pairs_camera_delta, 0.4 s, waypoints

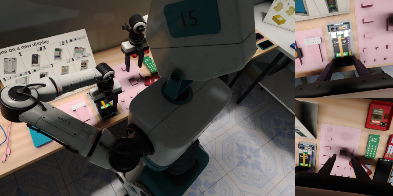R -72 -165 1020, -12 57 81, 84 -37 39, 62. L -194 52 940, -12 57 81, 84 -38 39, 68. Base. Camera 1665, 12 -58 -81

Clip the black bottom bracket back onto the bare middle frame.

R: position x=+0 y=+0 z=+0 | L: position x=-2 y=+9 z=+13 rotation rx=+0.0 ry=+0.1 rz=+0.0 grip=-10 | base forward=+0 left=+0 turn_left=+0.0
